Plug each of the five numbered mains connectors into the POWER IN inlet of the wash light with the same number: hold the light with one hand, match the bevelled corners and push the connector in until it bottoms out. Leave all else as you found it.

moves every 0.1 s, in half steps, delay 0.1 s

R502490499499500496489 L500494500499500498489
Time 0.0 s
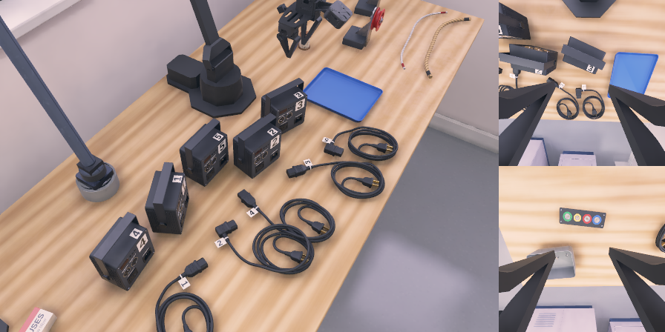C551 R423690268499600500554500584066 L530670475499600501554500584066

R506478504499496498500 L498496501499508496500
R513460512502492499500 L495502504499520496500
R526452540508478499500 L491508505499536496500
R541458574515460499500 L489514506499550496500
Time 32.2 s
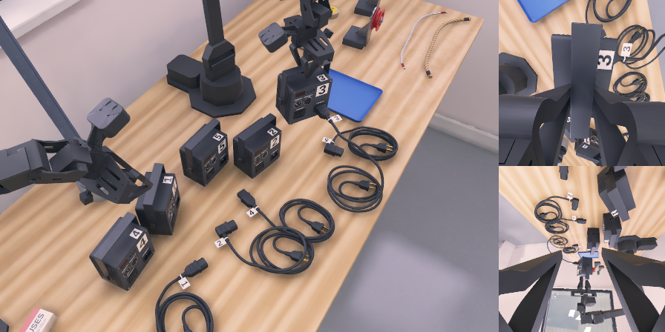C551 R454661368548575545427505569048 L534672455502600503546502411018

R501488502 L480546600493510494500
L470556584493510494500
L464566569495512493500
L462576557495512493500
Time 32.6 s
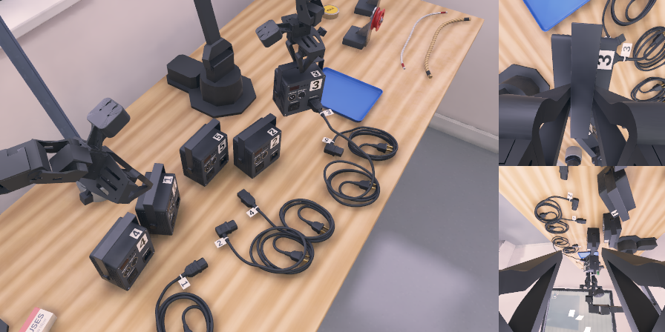C551 R454660368548575545427505569048 L532681469501600503541502409018

L464580546495510493500
L469582537496508495500
L478580526497506497500
L483572517500504500500
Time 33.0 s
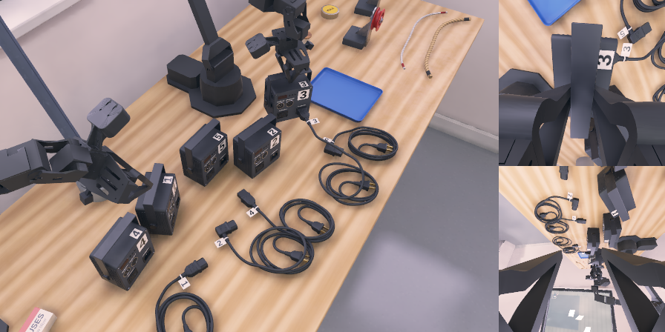C551 R454660368548575545427505569048 L527695477501600503536503407018

L491548510
hold
hold
hold
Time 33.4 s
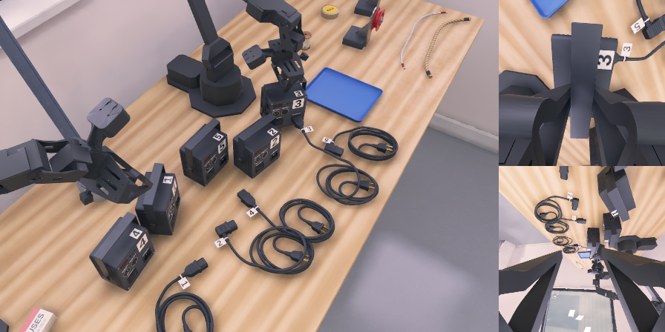C551 R454660368548575545427505569048 L524705479500600504535504406018

L501516497497502499500
L499530498
L499532496
hold
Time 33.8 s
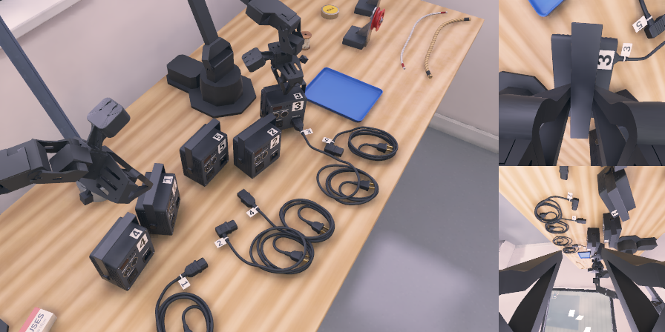C551 R454660368548575545427505569048 L524708479500600503534503406018

hold
hold
L501508502500500500530
hold
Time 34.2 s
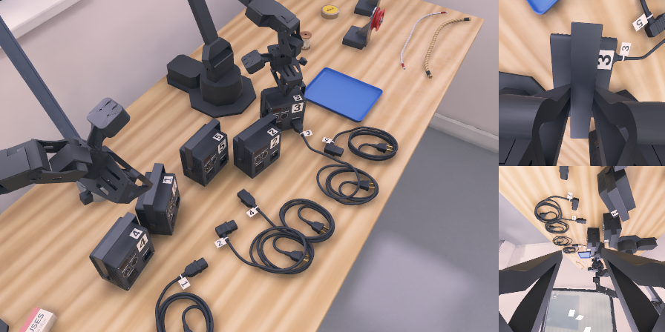C551 R454660368548575545427505569048 L524709478500600502534502406019

hold
hold
hold
hold
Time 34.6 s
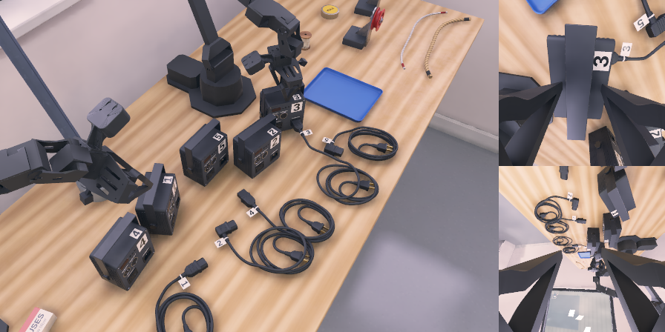C551 R454660368548575545427505569048 L524709478501600502534502406047

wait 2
R507506506500502500496 L506466493499500496507
R515524511501504502500 L508430486495498493500
R531552520500508504500 L505404474494492489500
R545578528500512506500 L498400460492486484500
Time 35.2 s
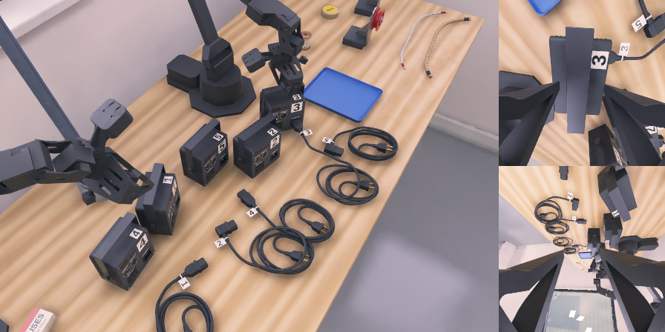C551 R455662369548576545428504569044 L524706478500600503535503406055

R558602534501518508500 L486424441491480482500
R565618537501520508500 L477448423489476483500
R569628540500520506500 L468462414486474486500
R567634541501520504500 L461466412485474489500
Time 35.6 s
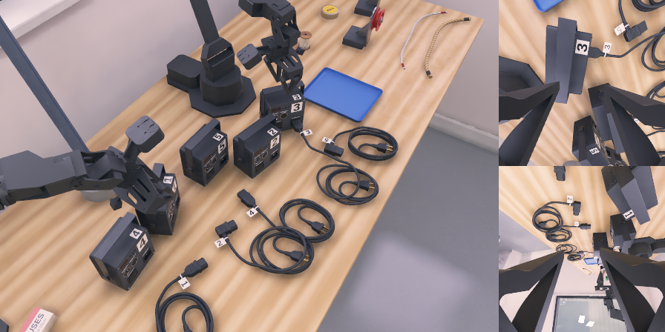C551 R464677374548578540435501576044 L522696470507600501547497412055

R567634541503520501500 L457478409484474491500
R567632541504520499500 L457490407485474493500
R568620543506520493500 L451490403483472494500
R568608543508518488500 L446484403480472493500
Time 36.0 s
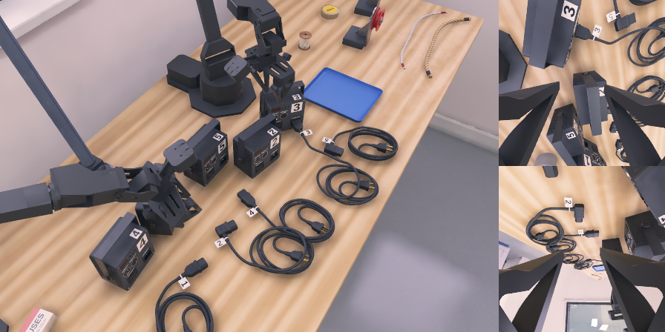C551 R474699380551578536444499583044 L515694457511599495560490421055

R560594539510514488500 L450484412481476494500
R549582535508510488500 L458492428483482494500
R538566526 L471510451488488496500
R529550521 L483526472493494498500
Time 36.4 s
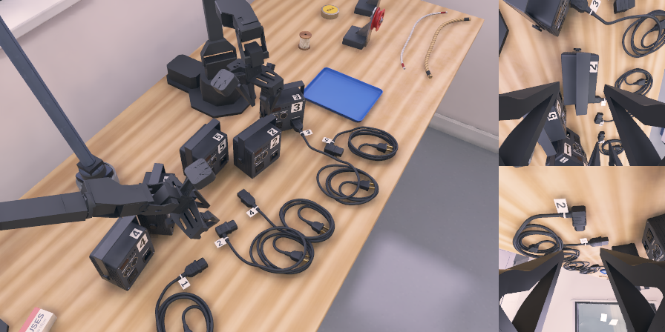C551 R482716385556575534451497587044 L508694445515598489570482431055

R521526516 L492526486
R517506511504500494500
R512490510
hold
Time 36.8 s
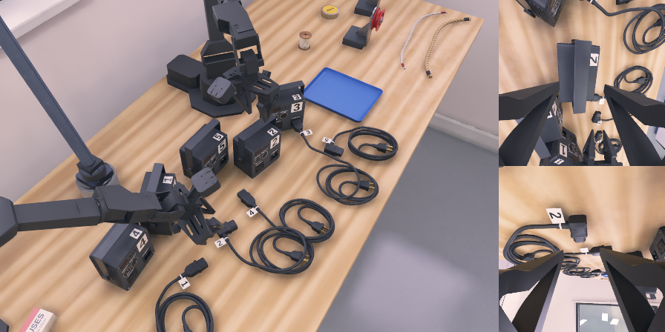C551 R484723386557575534451497587044 L506697443515598487571480433055

R511484507 L499506498
R519496506 L500520496502500499500
R527510505503500492500 L502536495
R532524505503502492500 L506550493502498499500
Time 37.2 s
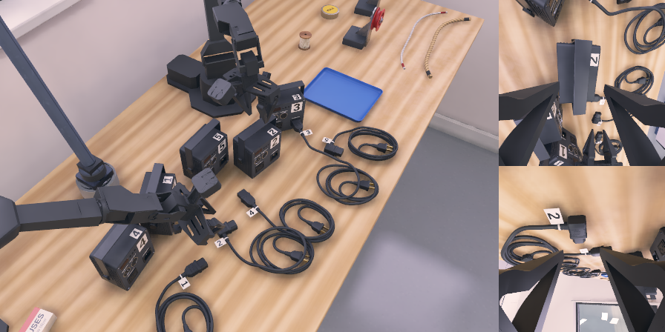C551 R485724386557575534451497587044 L506698443515598488571480433055

R532532505 L508556493
R528528506 L509552495
R524520506 L507544497
R518506504 L506528498
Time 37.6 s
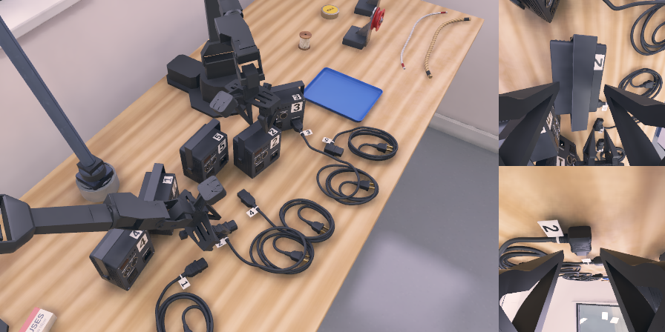C551 R487732387558574534452497588044 L507706442515598488572481433055

hold
R514484503
hold
R512480504502500495460 L503506501500498500460
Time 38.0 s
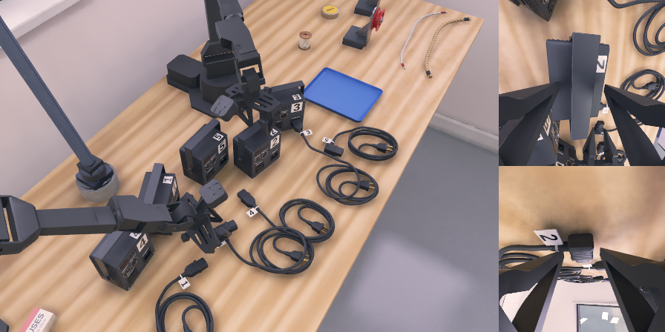C551 R488734387558574534452497588044 L507708441515598488572481433055

R512480504502500495460 L503506501500498500460
R512480504502500495460 L503506501500498500460
L504504500499498498460
L504502499499500498467
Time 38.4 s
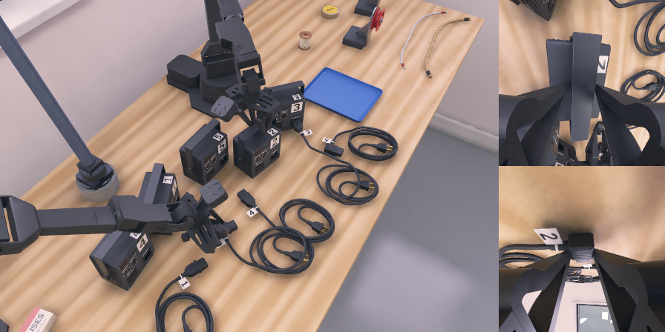C551 R488734387558574534452497588027 L507708441515598488572481433029

L502502499
L500502500500500500500
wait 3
R517434504507502491500 L501456491495502498500
R522392500511504489500 L499416479490506497500
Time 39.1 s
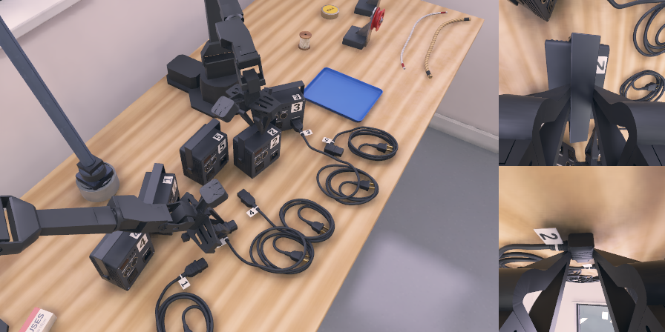C551 R488734387558574534452497588027 L508709441516598488572480433017

R533372485519512495500 L492400456490522497500
R542368469527518503500 L485408431490538497500
R543412456529518508500 L476440413490556497500
R533462451524510512500 L469476401493566498500
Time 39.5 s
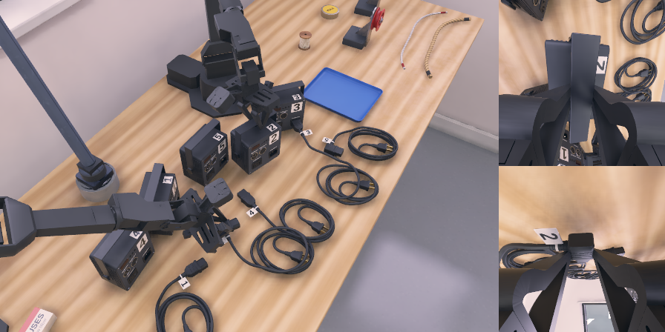C551 R490728384556575536457490590027 L506699436515598486563480425017

R509462460510490503500 L464482398496570500500
R486448473497472493500 L461470397496570500500
R468444484488458485500 L460466400495570498500
R460436490487454483500 L457472403495572498500
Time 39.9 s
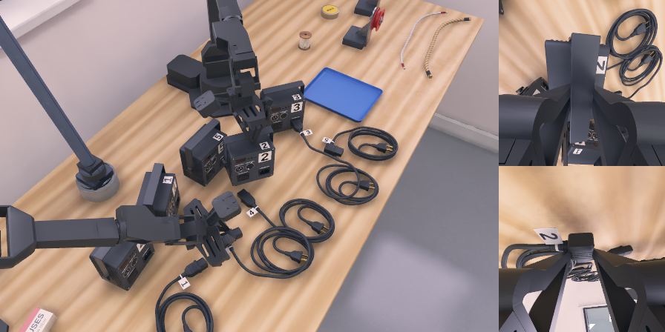C551 R490728378550577541452486586027 L501698422508598483531481407017

R468434489494458483500 L452490401493572498500
R477442485501464485500 L449502399494572500500
R480446480505468485500 L446492403494572500500
R481444477507470485500 L446476407494572500500
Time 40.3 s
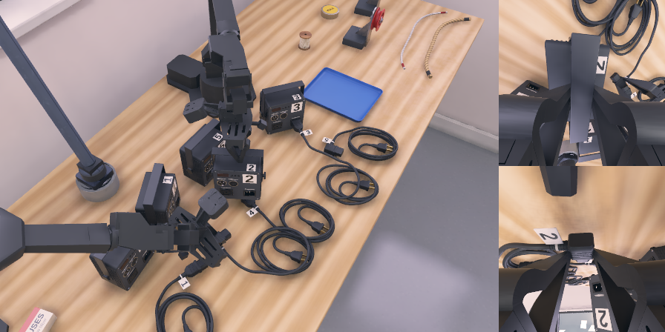C551 R484727377542577547432493573027 L494699409501598481492481402017

R480442480504470483500 L447464417496566500500
R482446486504472482500 L450470431496558500500
R489464498503476486500 L460508451498544501500
R497484508502482489500 L471546468498532501500
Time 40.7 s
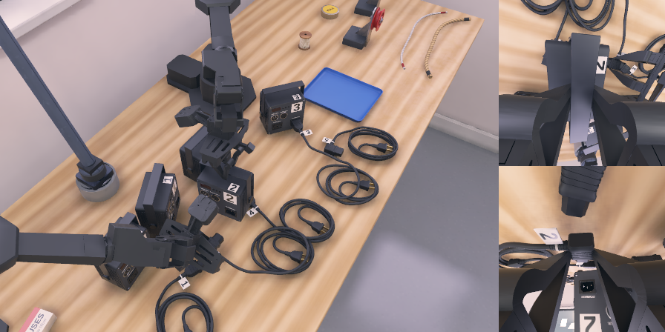C551 R481727374537575554420496560027 L487698398495598483458482411017

R504488511 L483562483501518502500
R508492510 L490560491
R509494507 L493538498
L496516500
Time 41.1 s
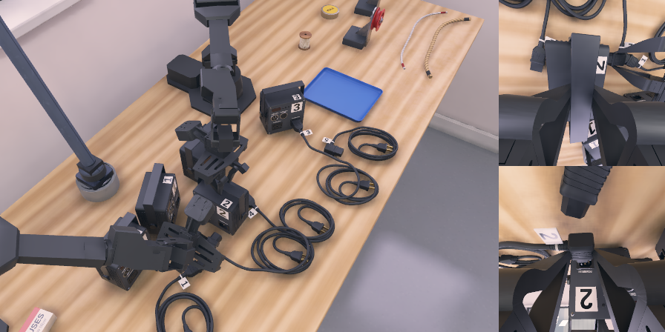C551 R480728374536574557417498555027 L485708395492599486449484415018

hold
hold
R512484515503500492500 L501512504502500499500
R515484522505500492500 L500520506506500500500
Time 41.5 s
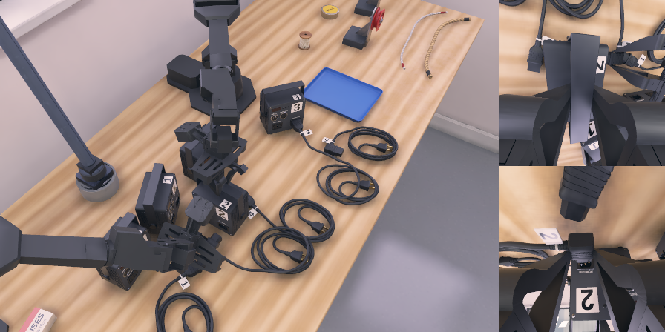C551 R480728374535574557417498555027 L484708395492598484449482416017

R518484530505500492500 L500532511511500500500
R519484529 L499546515515500499500
R517484523 L499560520519500499500
L500572523522500500500
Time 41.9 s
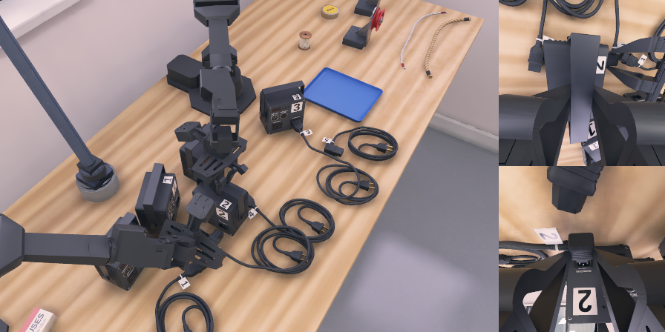C551 R481729377536573558416498555027 L484709395492598484449482416017

R512482510 L498574524
hold
hold
R507474502 L500482496496500500500
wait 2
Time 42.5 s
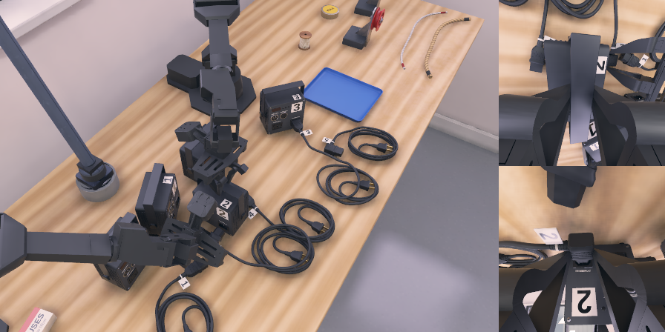C551 R481729378536573558416498555027 L484709395492599485449483416017

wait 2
R512454508501502491500
R517440511500504487500
R519434512
R519432512
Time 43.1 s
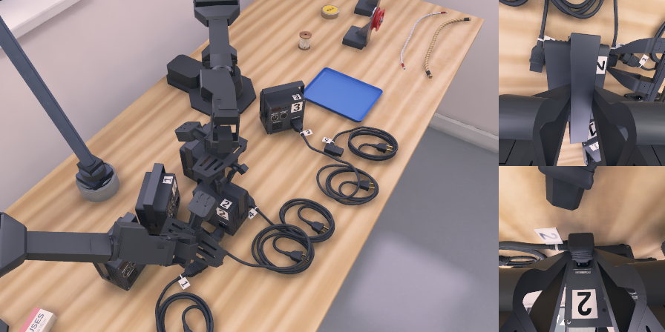C551 R481729378536574557417498556027 L484709395492599485449483416017

hold
hold
R517458511502500489500
R516478513502500493500
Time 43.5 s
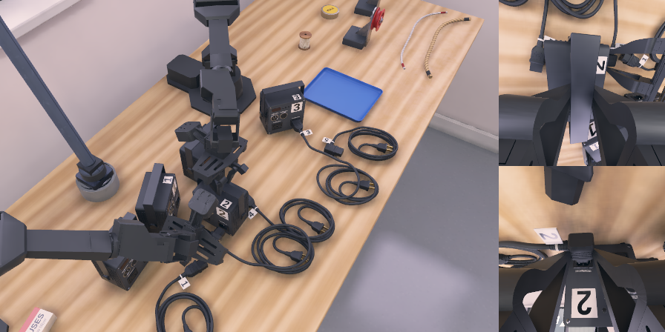C551 R482729379537574556417499556027 L484709395492599485449483416017

R516484515
R515488518500500496500
R516490520501500497500
R517484522
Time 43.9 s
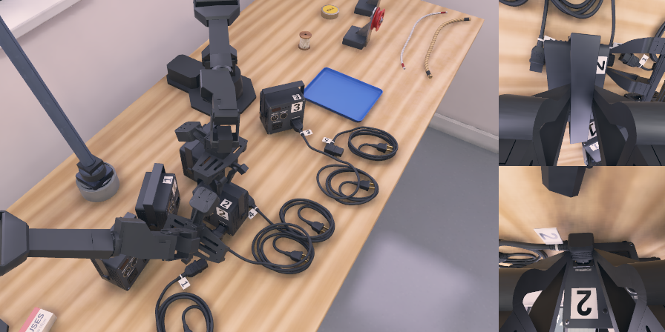C551 R483729380537574556417500556027 L484709395492599485449483416017

R517482522
R515480524 L499482496
R514480525
hold
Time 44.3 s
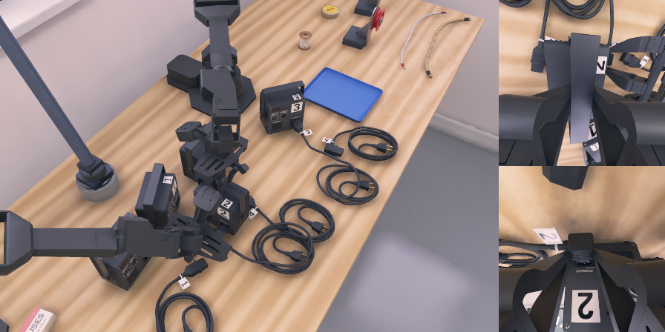C551 R484729381537575555417500556027 L485709396493599485450483415017

hold
hold
R501458508505502492500
R495440493506504487500
R494436489508504486500
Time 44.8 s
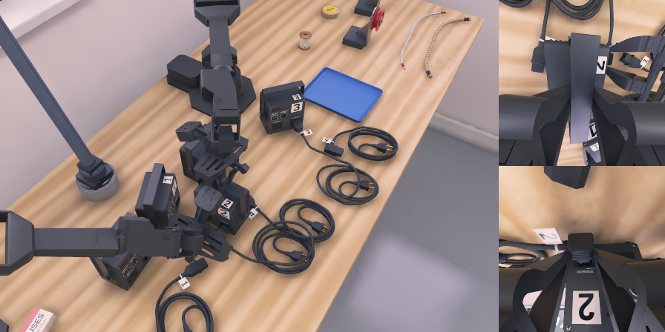C551 R484730381537575555418499557027 L485709396493599485450484415017

hold
hold
hold
hold
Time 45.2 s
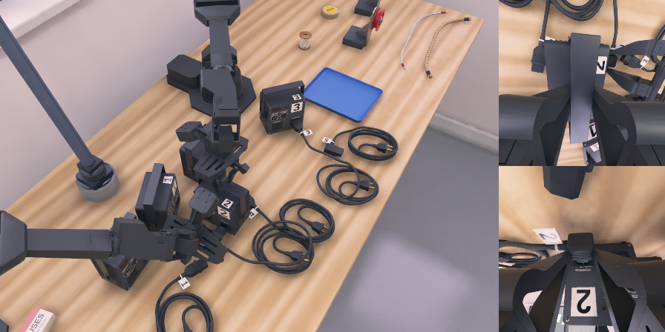C551 R482728379539574555418500557027 L485709396493599485450484415017

R511442500504502488500
R511440500
hold
R509440501
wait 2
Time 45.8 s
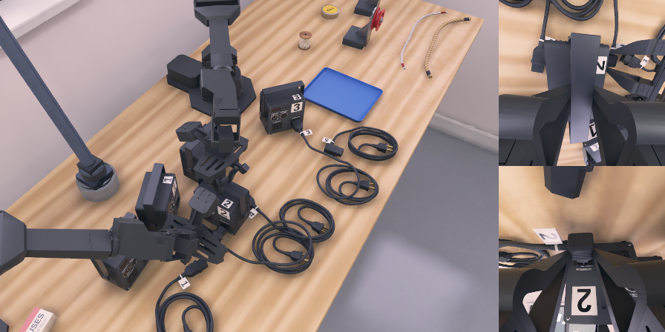C551 R483728379539574555418500558027 L485709396493599485450484415017

R512460508503500492500
R512476515502500495500
R516478520
R517480522502498495500
R517484522
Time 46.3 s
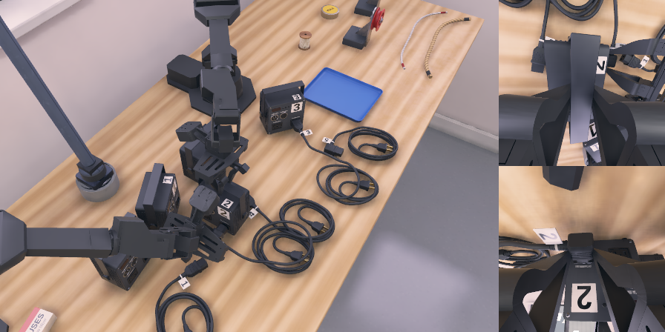C551 R483727380539573555419500558027 L485709396493599485449484415017

R516484520
R517482522
R516480526 L493482494
hold
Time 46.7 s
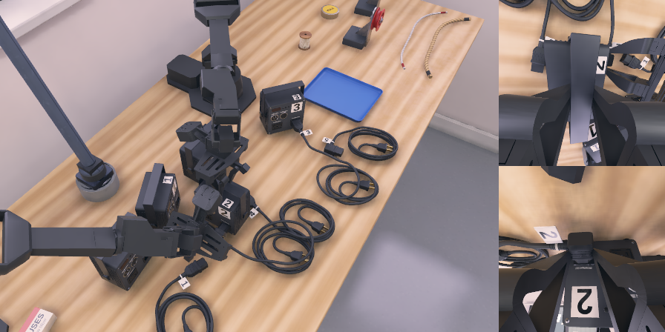C551 R484728381539574555418500558027 L486709396493599485450484415017

hold
R510476515
hold
R511474511
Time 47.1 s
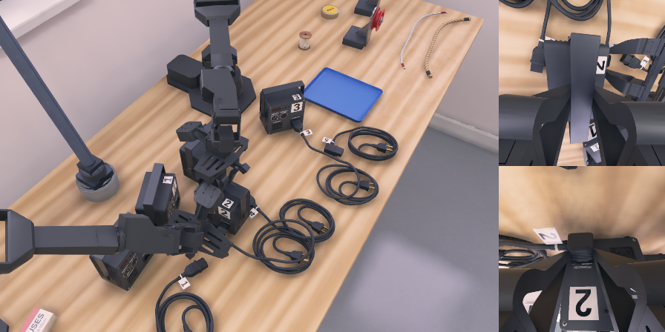C551 R485728383539574555418500557027 L485709396493599485450484415017

R511458507507500489500
R509444501511500483500
R509442501516502481500
R509440501518502480500
R509438501516504481500
